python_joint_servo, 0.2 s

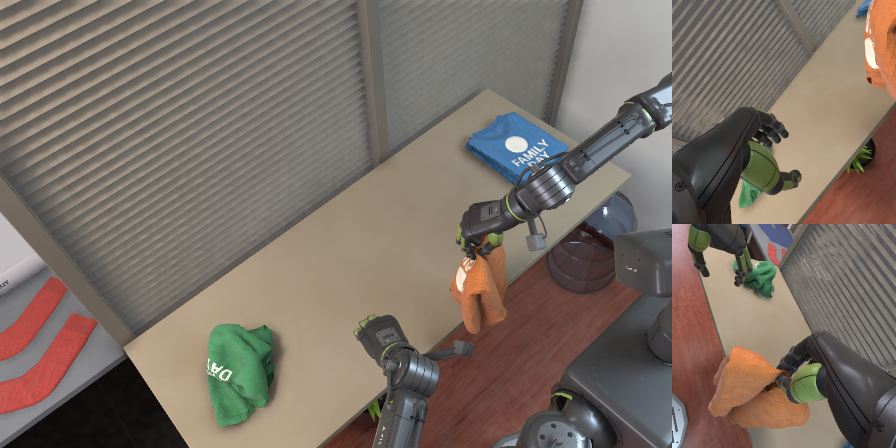R joints 133 30 -110 123 93 -50 56, 383 -3 259, -1 0 -100, 77 64 -1, 0, tips 14 44 122, 20 57 125, 5 56 125, -12 51 121, -28 53 109. L joints 90 87 -77 144 67 -63 42, 377 251 202, 19 0 -98, -92 35 -17, 51, tips 15 -14 124, 21 -80 125, 4 -80 126, -13 -80 122, -28 -82 109. Torso joints 473. Base. Camera -43 561 1290, 52 -31 -79, -63 -77 -12
right.servo_j([2.317, 0.531, -1.915, 2.141, 1.619, -0.878, 0.981])
right.gripper.move(0.000)
right.move_thumb(0.014, 0.044, 0.122)
right.move_index(0.020, 0.057, 0.125)
right.move_middle(0.005, 0.056, 0.125)
right.move_ring(-0.012, 0.051, 0.121)
right.move_little(-0.028, 0.053, 0.109)
left.servo_j([1.574, 1.514, -1.349, 2.514, 1.173, -1.100, 0.739])
left.gripper.move(0.051)
left.move_thumb(0.015, -0.014, 0.124)
left.move_index(0.021, -0.080, 0.125)
left.move_middle(0.004, -0.080, 0.126)
left.move_ring(-0.013, -0.080, 0.122)
left.move_little(-0.028, -0.082, 0.109)
torso.move(0.473)
base.move(0.000, 0.000, 0.000)

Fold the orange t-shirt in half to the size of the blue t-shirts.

right.servo_j([2.383, 0.478, -1.944, 2.180, 1.579, -0.926, 1.220])
right.move_thumb(0.018, 0.065, 0.112)
right.move_index(0.020, 0.041, 0.118)
right.move_middle(0.005, 0.049, 0.122)
right.move_ring(-0.012, 0.052, 0.121)
right.move_little(-0.027, 0.053, 0.109)
left.move_thumb(0.015, -0.015, 0.124)
left.move_index(0.021, -0.079, 0.125)
left.move_ring(-0.013, -0.079, 0.122)
